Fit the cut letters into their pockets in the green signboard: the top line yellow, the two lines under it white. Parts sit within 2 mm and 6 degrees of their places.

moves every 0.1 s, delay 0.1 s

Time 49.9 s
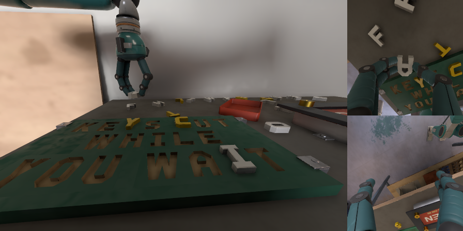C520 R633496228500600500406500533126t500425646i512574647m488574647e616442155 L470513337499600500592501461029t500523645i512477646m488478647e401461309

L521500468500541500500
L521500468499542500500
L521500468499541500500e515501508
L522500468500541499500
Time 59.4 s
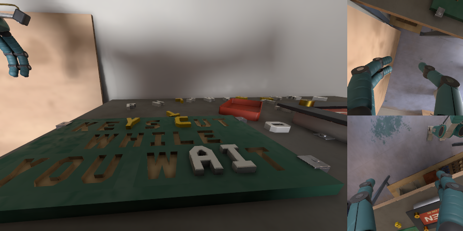C520 R633496228500600500406500533126t500425646i512574647m488574647e616442155 L391499322501600500537500407056t500537645i512465647m488464646e373430250

L444494481500476501500
L454495482500480500500
L471497488500487500500
L486498494500494501500
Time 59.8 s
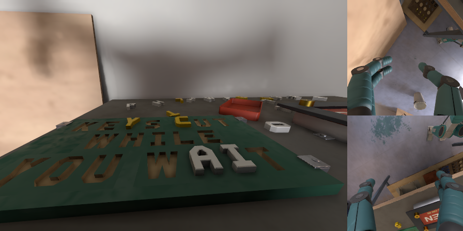C520 R633496228500600500406500533126t500425646i512574647m488574647e616442155 L369496315500600501565500424056t500537645i512465647m488464646e375427240

L495499498499498501500
hold
hold
hold
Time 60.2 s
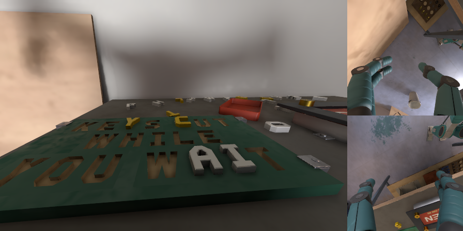C520 R633496228500600500406500533126t500425646i512574647m488574647e616442155 L363496312500600500571500430056t500537645i512465647m488464646e375426239

B501498504
B504494515
L501500500 B508488531
B511481546
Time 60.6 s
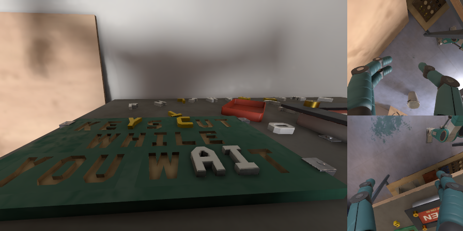C520 R634495230500600500405500532126t500425646i512574647m488574647e617442155 L362496311500600500572500431056t500537645i512465647m488464646e375426240

B515476558
B517473566
B518472570
B518472569
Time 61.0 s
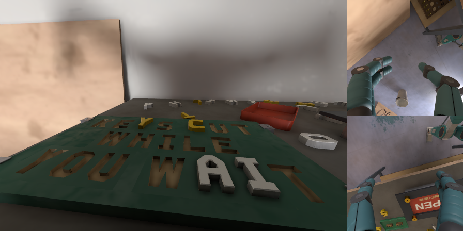C520 R635495235500600500405500530126t500425646i512574647m488574647e617441157 L363495312500600500573500432056t500537645i512465647m488464646e376425242

B517474564
B514477555
B511482543
B507489529
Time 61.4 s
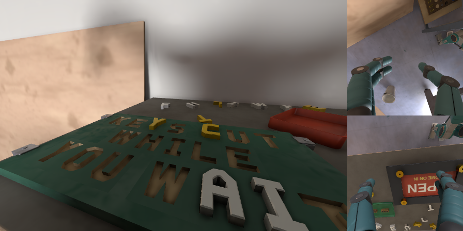C520 R631491227500600500406500533126t500425646i512574647m488574647e613437154 L361491312500600500571500430056t500537645i512465647m488464646e372421239

B503496513
hold
hold
hold
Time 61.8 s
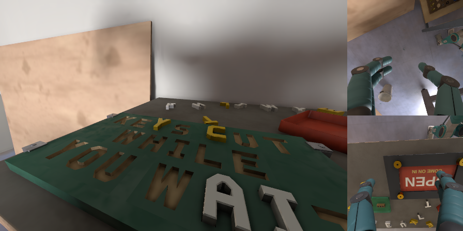C520 R630497230500600500406500533126t500425646i512574647m488574647e614443156 L361497314500600500571500430056t500537645i512465647m488464646e372427241

hold
hold
hold
R503500500500502500500t500503500i500497500m500497500
R509502501500506500500t500512500i500489500m500489500
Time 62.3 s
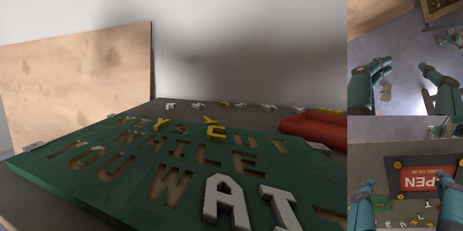C520 R631497230500600500406500533126t500425646i512574647m488574647e614443156 L361497314500600500571500430056t500537645i512465647m488464646e372427241

R521505502500515500500i500488500m500488500
R535507504500524500500t500510499i500489499m500489499
R547509505500532500500t500507499i500490499m500490499
R554511505500537500500t500506500i500489500m500489500
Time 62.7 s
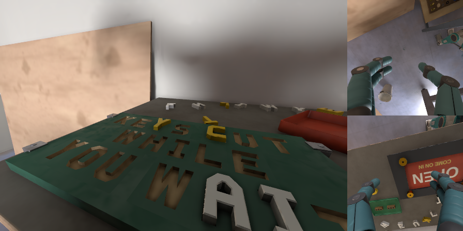C520 R640499231500600500415500552107t500437646i512561647m488561647e615442159 L361497314500600500571500430056t500537645i512465647m488464646e372427241

R557511505500540499500t500506500i500488500m500488500
R558512506500540499500t500506500i500487500m500487500
R558517506500540499500t500507500i500488500m500488500
R557521506500540499500t500508500i500495500m500495500
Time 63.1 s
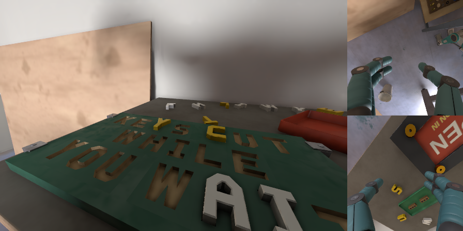C520 R664504233499600500457500590086t500445646i512547647m488547647e622442171 L361497314500600500571500430056t500537645i512465647m488464646e372427241

R550525505500535499500t500509500i500496500m500496500
R541527504500529499500t500509500
R527524502500519499500t500499500i500497500m500497500
R514517501500509499500t500508500i500490499m500490499
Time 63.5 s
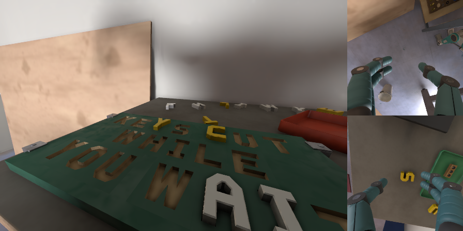C520 R685514235499600500508501600070t500454646i512541646m488541646e629447186 L361497314500600500571500430056t500537645i512465647m488464646e372427241

R505508501501503499500t500504500i500499500m500499500
Rt500509500i500495500m500495500
Rt500501500i500504501m500504501
hold
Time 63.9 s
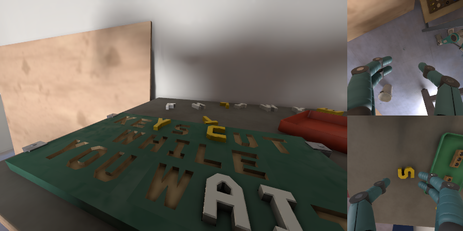C520 R689519235500600500517500599059t500460646i512536646m488536646e630449190 L361497314500600500571500430056t500537645i512465647m488464646e372427241

R500500500i500504500m500504500
hold
hold
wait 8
R501504501499501500500
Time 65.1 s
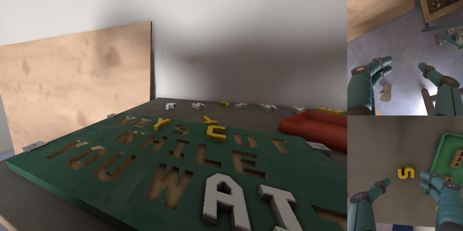C520 R689519235500600500516500599063t500460646i512540647m488540647e630449190 L361497314500600500571500430056t500537645i512465647m488464646e372427241

R502509502499502500500
R502515502
R502518501500501499500
R501518500
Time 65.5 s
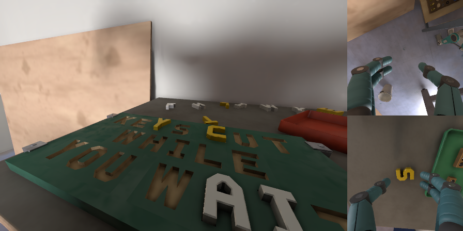C520 R689522236500600499518501598063t500460646i512540647m488540647e631451191 L361497314500600500571500430056t500537645i512465647m488464646e372427241

R500516500
R499512500
R500506500
R500502500
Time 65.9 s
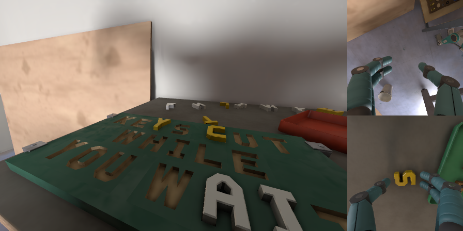C520 R690529236501600499519501598063t500460646i512540647m488540647e631452192 L361497314500600500571500430056t500537645i512465647m488464646e372427241

hold
hold
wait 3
R500502500
R500504500
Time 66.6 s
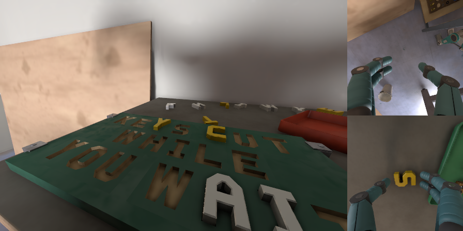C520 R690530236501600499519500598063t500460646i512540647m488540647e631452192 L361497314500600500571500430056t500537645i512465647m488464646e372427241

R500505500
R500504500
R500504500
R500505500
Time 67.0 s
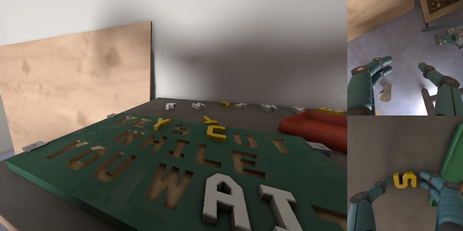C520 R690531236501600499519500598063t500460646i512540647m488540647e631452193 L361497314500600500571500430056t500537645i512465647m488464646e372427241

R500500500
hold
hold
hold
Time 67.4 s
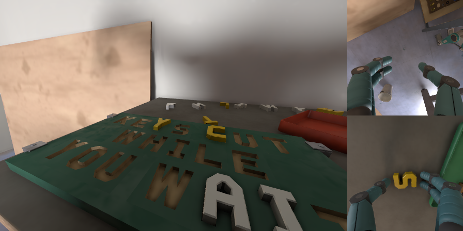C520 R690531236501600500519500598063t500460646i512540646m488540646e631453193 L361497314500600500571500430056t500537645i512465647m488464646e372427241

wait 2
R501499500500500501500t500504500i500496500m500496500
R501498500t500505500i500495500m500495500
R501498501501500501500t500505500i500495500m500495500
Rt500505500i500495500m500495500
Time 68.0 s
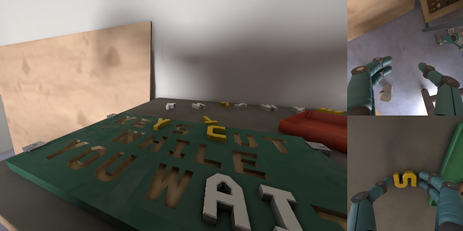C520 R690531236500600500519500598056t500463646i512536646m488536646e631453193 L361497314500600500571500430056t500537645i512465647m488464646e372427241

R500499500t500505500i500495500m500495500
Rt500505500i500495500m500495500
Rt500505500i500495500m500495500
Rt500505500i500495500m500495500
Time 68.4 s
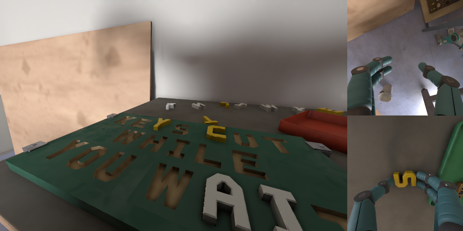C520 R690531236499600500519500598046t500468646i512531647m488531647e631453193 L361497314500600500571500430056t500537645i512465647m488464646e372427241

Rt500501500i500499500m500499500
Rt500506498i500497499m500496499
R500498500t500511496i500493498m500493498
R500486500t500515496i500490498m500490498
R497472501m500490498
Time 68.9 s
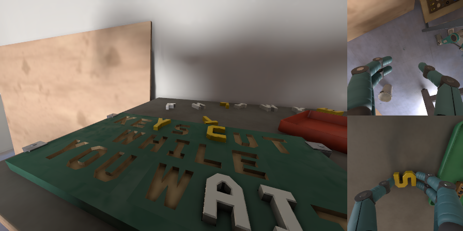C520 R690530236499600500519500598043t500471645i512530646m488530646e631453193 L361497314500600500571500430056t500537645i512465647m488464646e372427241

R488464504i500489498m500489498
R475464509
R459468516499501500500
R445474521
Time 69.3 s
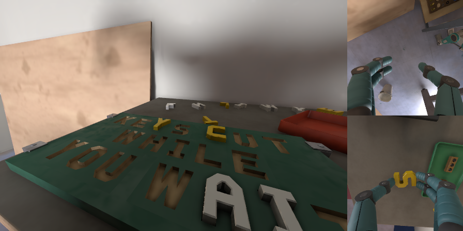C520 R682515239499600500519500598042t500471645i512530646m488530647e629448188 L361497314500600500571500430056t500537645i512465647m488464646e372427241

R438484523500502500500
R436494524500502500500
R435499525500502500500
R435500525
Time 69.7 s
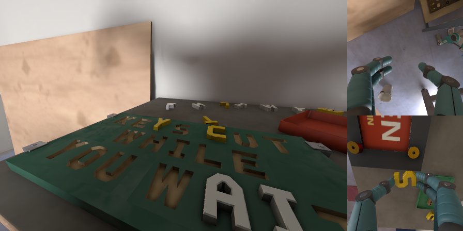C520 R659509248500600500521500598042t500471645i512530646m488530647e626444180 L361497314500600500571500430056t500537645i512465647m488464646e372427241

R435501525500501501500
R435501525500502501500
R435501525
R435501525501502501500
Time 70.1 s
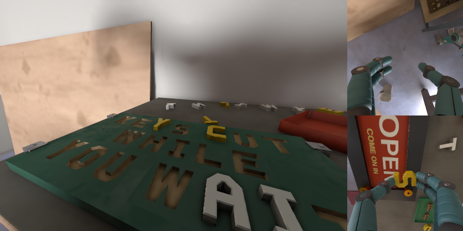C520 R627509260501600500524500597042t500471645i512530646m488530647e627444183 L361497314500600500571500430056t500537645i512465647m488464646e372427241

R435501525
R436501525500502501500e507508546
R436500525500502501500
R436499526
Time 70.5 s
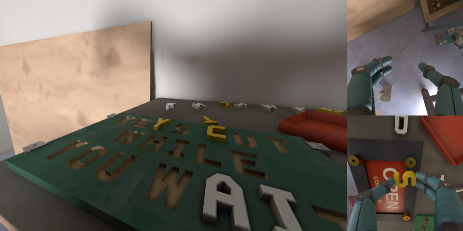C520 R602509269500600500525500597042t500471645i512530646m488530647e631448199 L361497314500600500571500430056t500537645i512465647m488464646e372427241

R435501525500502501500
R435501525
R436500525500502501500e479504567
R436500525500502501500e471501566
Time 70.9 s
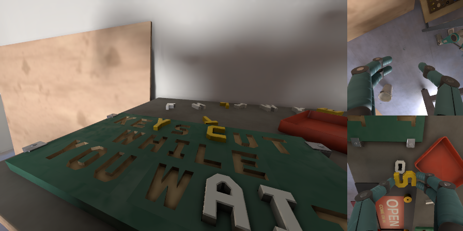C520 R570509281500600499528500596042t500471645i512530646m488530647e628452227 L361497314500600500571500430056t500537645i512465647m488464646e372427241

R435500525501502501500e464500563
R435500525501502501500
R435499525500502501500
R435501525
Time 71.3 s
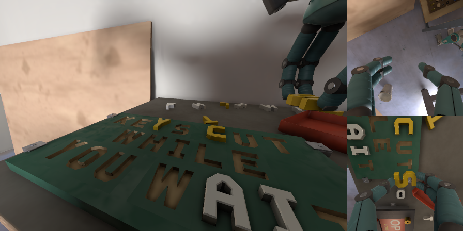C520 R542509291500600500531500595042t500471645i512530646m488530647e613452255 L361497314500600500571500430056t500537645i512465647m488464646e372427241

R435505525500501500500
R436509524501502500500
R442516521e447505528
R451521518
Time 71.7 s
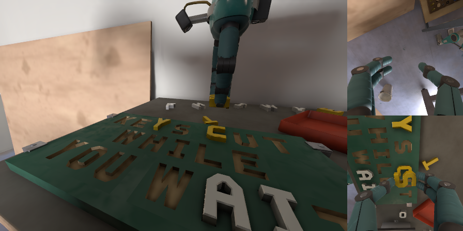C520 R514512301501600499533500594042t500471645i512530646m488530647e588454274 L361497314500600500571500430056t500537645i512465647m488464646e372427241

R468521512500500501500
R484518506
R495510503
R499503501
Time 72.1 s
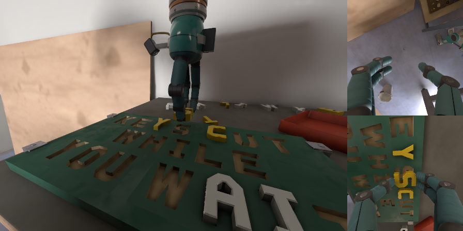C520 R502520306501600499533501594042t500471645i512530646m488530647e573458281 L361497314500600500571500430056t500537645i512465647m488464646e372427241

hold
hold
hold
R500504499501501502500
R499508498502501503500
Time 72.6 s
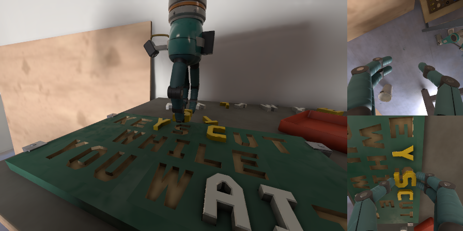C520 R502520306500600500533500594042t500471645i512530646m488530647e573459281 L361497314500600500571500430056t500537645i512465647m488464646e372427241

R499509498502500503500
R499508499501500503500
R499508499
R500508499
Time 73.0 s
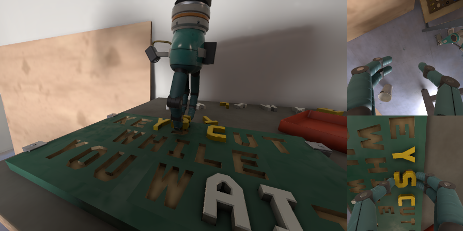C520 R502524305495600502534500594042t500471645i512530646m488530647e576461280 L361497314500600500571500430056t500537645i512465647m488464646e372427241

R500507500
R500506500
R500504500
R500504500
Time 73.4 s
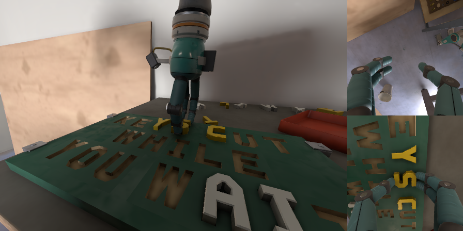C520 R502527305495600502534500594042t500471645i512530646m488530646e576463280 L361497314500600500571500430056t500537645i512465647m488464646e372427241

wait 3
R500501500t500506499i500495499m500495499
Rt500501500i500499500m500499500
R500499500t500499500i500502500m500501500
R500497500t500498500i500503500m500503500
R500495500t500496500i500504500m500504500
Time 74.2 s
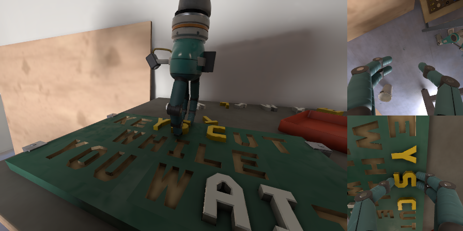C520 R502527305495600502534500594045t500469646i512531647m488531646e576463280 L361497314500600500571500430056t500537645i512465647m488464646e372427241

R500493500
R500493500t500497500i500501500m500502500
R500494500
hold
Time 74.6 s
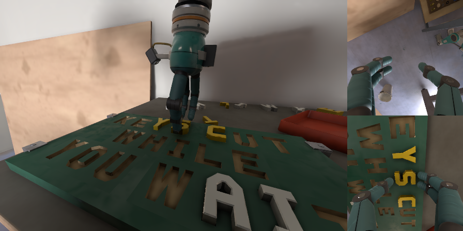C520 R501524305495600502534500594051t500466646i512534647m488534646e576462280 L361497314500600500571500430056t500537645i512465647m488464646e372427241

R500499500t500499500
hold
hold
R500499500500499499500t500509500i500492500m500492500
R500499500500497499500t500512500i500488500m500488500
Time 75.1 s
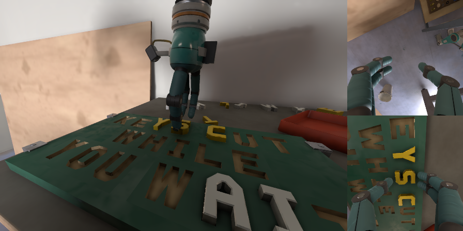C520 R502523305495600502534500594052t500465645i512534647m488534646e576462280 L361497314500600500571500430056t500537645i512465647m488464646e372427241

R500499500500495499500t500512500i500488500m500488500
R500499500500494499500t500504500i500497500m500496500
R499499500500494499500t500508498i500495499m500495499
R499499500500494499500t500503500i500497500m500497500
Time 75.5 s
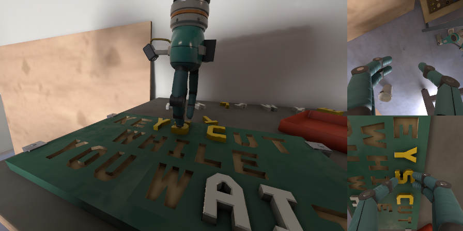C520 R502523305497600501527499596030t500476646i512523647m488523646e575461280 L361497314500600500571500430056t500537645i512465647m488464646e372427241

R500500500500494498500t500506498i500495499m500495499
R500500500500495498500t500514495i500488497m500488497
R500501500500495499500t500501500i500499500m500499500
R500501500500494499500t500507498i500494498m500495498
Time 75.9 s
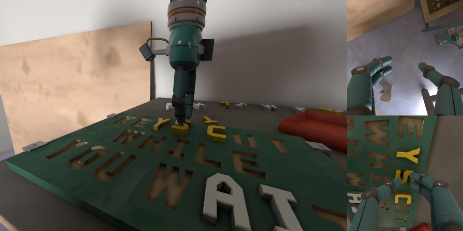C520 R501523305499600501519499598017t500484643i512518645m488518645e574461281 L361497314500600500571500430056t500537645i512465647m488464646e372427241

R500502500499496499500t500493503i500504502m500504502
R500502501500498499500
R500503500500499500500
R500505500t500497501
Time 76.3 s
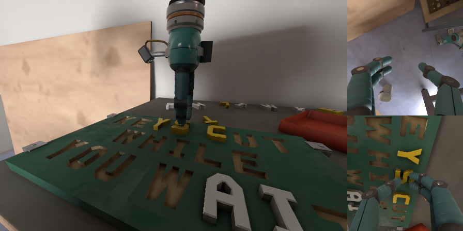C520 R501524305501600501513499599018t500483645i512517646m488518646e573461281 L361497314500600500571500430056t500537645i512465647m488464646e372427241

R500507500
R500509500
R500510500
R500510500t500499501
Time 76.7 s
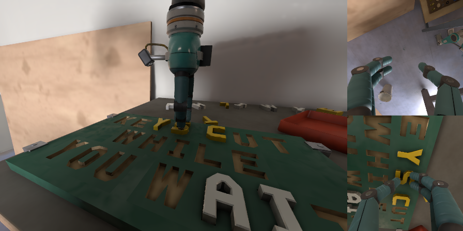C520 R501525306500600501513499599019t500481645i512518646m488518646e573462281 L361497314500600500571500430056t500537645i512465647m488464646e372427241

R500507499
R500504499e500498500
R501503500t500498502i500501501m500501501
hold
